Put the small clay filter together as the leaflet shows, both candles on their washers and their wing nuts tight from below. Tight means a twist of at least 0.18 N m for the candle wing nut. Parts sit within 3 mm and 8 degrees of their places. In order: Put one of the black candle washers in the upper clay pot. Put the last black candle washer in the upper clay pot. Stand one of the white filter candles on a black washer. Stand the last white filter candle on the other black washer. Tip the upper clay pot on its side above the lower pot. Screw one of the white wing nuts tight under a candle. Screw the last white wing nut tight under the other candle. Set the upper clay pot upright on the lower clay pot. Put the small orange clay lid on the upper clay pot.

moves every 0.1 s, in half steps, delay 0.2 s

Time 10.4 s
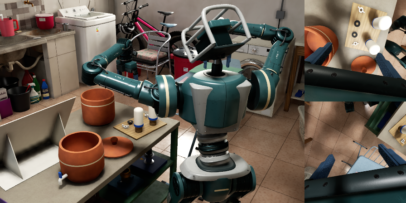C524 R582625640500600500401500485110e654584627 L467650644508599508573500432110e433610574

hold
L500518508500500500489
L498538517500500500468
L494562528
L494578530500500500461
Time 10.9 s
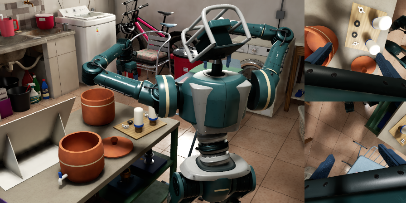C524 R582625640500600500401500485110e654584627 L467652645507599508573500432101e434611575

L496584519
L497584507502500502465
L498584500
L499586496500500500500
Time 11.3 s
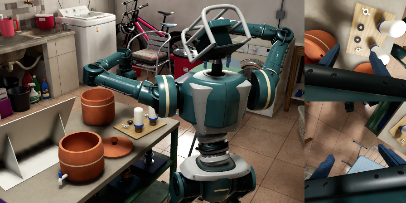C524 R582625641500600500401500485110e654584627 L466667650507599507573499432070e434614578

L503584485
L506582470
L505566468
L503548477
